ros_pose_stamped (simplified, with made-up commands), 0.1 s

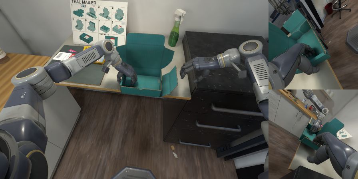R 565 -197 1020, 1 30 -95, 5 95 30, 54, tips 15 12 124, 21 81 125, 4 82 125, -13 81 122, -27 83 109. L 577 124 921, 0 11 -99, -3 99 11, 52, tips 15 -13 124, 21 -80 125, 4 -80 125, -12 -81 121, -28 -83 109. Base. Head 8 52. Camera 106 9 1475, 61 9 -79, 14 -99 0
right_pose: {position: {x: 0.5647, y: -0.1974, z: 1.0200}, orientation: {x: 0.024, y: 0.988, z: 0.154, w: 0.002}}
right_gripper: {position: 0.0544}
right_thumb: {thumb_x: 0.0148, thumb_y: 0.0119, thumb_z: 0.1244}
right_index: {index_x: 0.0209, index_y: 0.0811, index_z: 0.1255}
right_middle: {middle_x: 0.0041, middle_y: 0.0816, middle_z: 0.1255}
right_ring: {ring_x: -0.0125, ring_y: 0.0813, ring_z: 0.1220}
right_little: {little_x: -0.0272, little_y: 0.0835, little_z: 0.1092}
left_pose: {position: {x: 0.5768, y: 0.1243, z: 0.9210}, orientation: {x: -0.015, y: 0.998, z: 0.055, w: 0.002}}
left_gripper: {position: 0.0516}
left_thumb: {thumb_x: 0.0151, thumb_y: -0.0135, thumb_z: 0.1245}
left_index: {index_x: 0.0211, index_y: -0.0802, index_z: 0.1254}
left_middle: {middle_x: 0.0039, middle_y: -0.0799, middle_z: 0.1252}
left_ring: {ring_x: -0.0124, ring_y: -0.0807, ring_z: 0.1213}
left_little: {little_x: -0.0277, little_y: -0.0827, little_z: 0.1095}
base: {forward: 0.0000, left: 0.0000, turn_left: 0.000}
head: {pan: 0.139, tilt: 0.906}

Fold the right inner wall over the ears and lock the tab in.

right_pose: {position: {x: 0.5703, y: -0.1944, z: 1.0123}, orientation: {x: 0.020, y: 0.988, z: 0.154, w: 0.001}}
right_gripper: {position: 0.0543}
right_thumb: {thumb_x: 0.0148, thumb_y: 0.0123, thumb_z: 0.1244}
right_index: {index_x: 0.0209, index_y: 0.0812, index_z: 0.1255}
right_ring: {ring_x: -0.0125, ring_y: 0.0815, ring_z: 0.1220}
right_little: {little_x: -0.0272, little_y: 0.0836, little_z: 0.1091}
left_pose: {position: {x: 0.5743, y: 0.1279, z: 0.9081}, orientation: {x: -0.011, y: 0.997, z: 0.073, w: -0.001}}
left_gripper: {position: 0.0537}
left_thumb: {thumb_x: 0.0152, thumb_y: -0.0140, thumb_z: 0.1246}
left_index: {index_x: 0.0229, index_y: -0.0847, index_z: 0.1263}
left_middle: {middle_x: 0.0041, middle_y: -0.0800, middle_z: 0.1256}
left_ring: {ring_x: -0.0124, ring_y: -0.0808, ring_z: 0.1213}
left_little: {little_x: -0.0272, little_y: -0.0821, little_z: 0.1094}
base: {forward: 0.0000, left: -0.0001, turn_left: 0.000}
head: {pan: 0.137, tilt: 0.906}
